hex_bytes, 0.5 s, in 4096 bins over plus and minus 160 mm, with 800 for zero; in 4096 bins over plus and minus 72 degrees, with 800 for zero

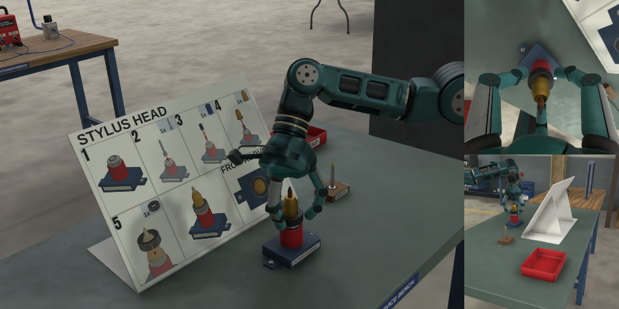R 68 502 785, 1 100 1, 55 -1 84, 51, tips 0 -34 152, 29 17 152, -30 17 152. Camera 1448, -3 43 90, 100 8 0

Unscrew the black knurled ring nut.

7FE7FD7FB80D801C40BCC80086C8017A07D380285B7CE801
